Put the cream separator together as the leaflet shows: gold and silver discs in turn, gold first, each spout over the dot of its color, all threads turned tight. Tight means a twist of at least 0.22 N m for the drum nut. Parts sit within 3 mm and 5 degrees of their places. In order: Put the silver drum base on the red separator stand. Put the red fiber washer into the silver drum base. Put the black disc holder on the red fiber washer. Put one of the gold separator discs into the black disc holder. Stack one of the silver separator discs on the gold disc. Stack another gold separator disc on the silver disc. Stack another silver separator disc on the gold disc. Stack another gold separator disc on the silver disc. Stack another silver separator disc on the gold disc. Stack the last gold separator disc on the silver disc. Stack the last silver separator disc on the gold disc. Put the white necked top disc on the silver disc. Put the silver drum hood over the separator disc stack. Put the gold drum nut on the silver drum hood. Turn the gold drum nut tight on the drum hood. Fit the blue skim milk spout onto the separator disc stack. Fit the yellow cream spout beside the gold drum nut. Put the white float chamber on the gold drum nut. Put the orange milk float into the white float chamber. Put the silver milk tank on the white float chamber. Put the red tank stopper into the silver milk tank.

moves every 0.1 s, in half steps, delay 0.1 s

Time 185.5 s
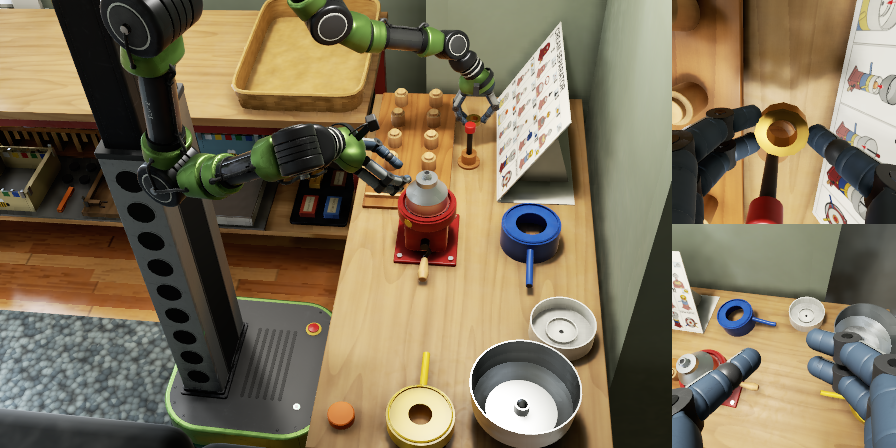C546 R505749514576564508510500401034t500474645i512525647m488525647e393754529 L562841663499600500599501484032t500525644i512475646m488476646e468743644

hold
R497500497 L494468494500506500500
L491440486500514500500
R494500497 L481412465501524499500
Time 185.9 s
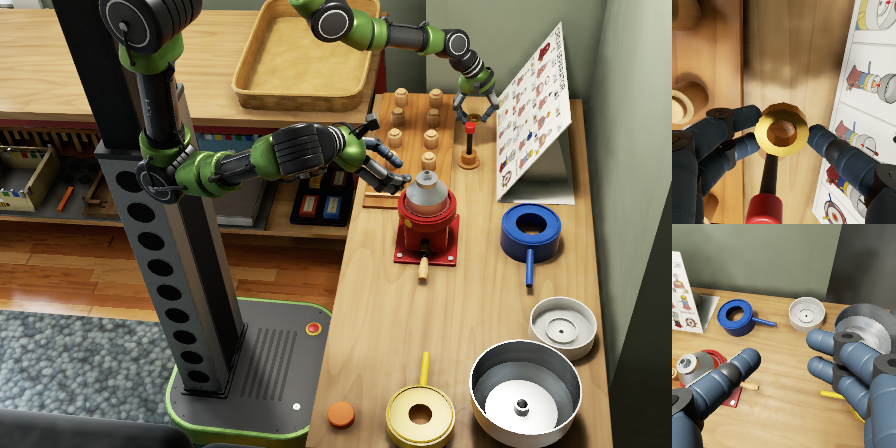C546 R506749514576564508511500401034t500474645i512525647m488525647e393753529 L562840663498600500599501483032t500525644i512475646m488476646e468743644

L468400438500532500500
L453402410500538500500
L447410390500542500500
L440428378500546500500
